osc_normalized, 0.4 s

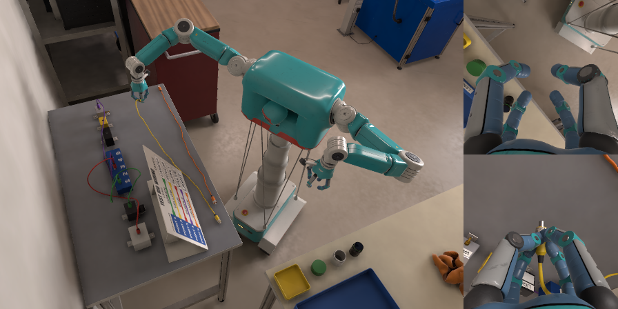R 327 -676 124, -1 -1 -100, 54 84 -2, 4, tips 0 -2 121, 6 0 123, 0 15 122, -15 0 122. L 344 307 271, 6 -11 -99, -29 -95 9, 39, tips 0 26 123, 26 0 123, 0 -26 123, -26 0 123. Base. Camera 1212 445 1419, -53 -32 -78, -58 81 6

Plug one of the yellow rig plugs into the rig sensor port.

[0.185, -0.077, 0.026, 0.022, -0.291, -0.333, 1.00, 0.000, 0.000, 0.000, 0.000, 0.000, 0.000, 0.000, 0.000, 0.000, 0.000, 0.000, 0.000, 0.000, 0.000, 0.000, 0.000, 0.000, 0.000, 0.38, 0.000, 0.000, 0.000, 0.000, 0.000, 0.000, 0.000, 0.000, 0.000, 0.000, 0.000, 0.000, 0.000, 0.000, 0.000]
